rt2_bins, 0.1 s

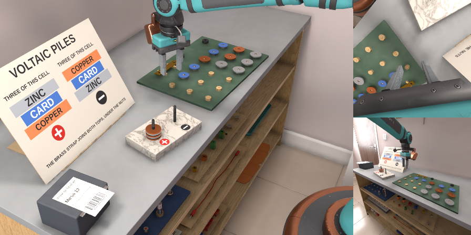R 702 265 108, -1 1 -100, 14 99 0, 49. Camera -182 1039 775, 60 -54 -59, -67 -75 1

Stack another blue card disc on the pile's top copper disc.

0 136 111 122 128 128 128 142
